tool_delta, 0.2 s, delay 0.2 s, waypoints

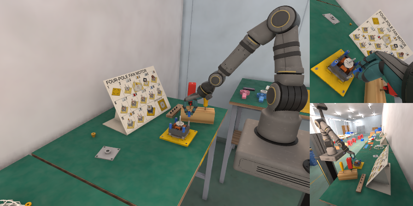R 175 447 912, -1 100 -1, -88 -1 47, 7, tips 13 29 104, 20 49 106, 5 47 105. Base. Camera 577, 0 40 92, 100 -1 0

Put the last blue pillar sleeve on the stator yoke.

R491500515500499501493t500504499i499497499m500499499 B500500500
